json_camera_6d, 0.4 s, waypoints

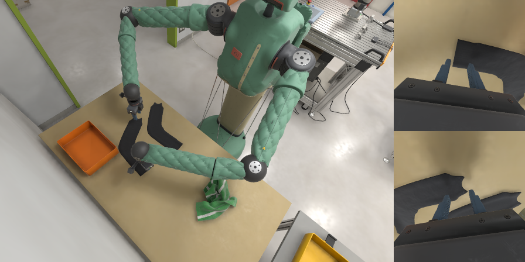R -372 -100 1257, -11 53 84, 25 -80 54, 45. L -282 190 1097, -13 48 87, -70 -67 26, 40. Base. Camera 1924, 10 -50 -86
{"right": {"position": [-0.372, -0.100, 1.257], "rotation": [-0.962, -0.270, 0.042, 0.249, -0.804, 0.540], "gripper": 0.045}, "left": {"position": [-0.282, 0.190, 1.097], "rotation": [-0.704, 0.572, -0.421, -0.697, -0.669, 0.259], "gripper": 0.040}, "base": [0.000, 0.000, 0.000]}

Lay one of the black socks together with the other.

{"right": {"position": [-0.378, -0.076, 1.272], "rotation": [-0.960, -0.278, 0.044, 0.256, -0.798, 0.546], "gripper": 0.045}, "left": {"position": [-0.281, 0.209, 1.117], "rotation": [-0.704, 0.572, -0.420, -0.697, -0.669, 0.259], "gripper": 0.040}, "base": [0.000, 0.000, 0.000]}
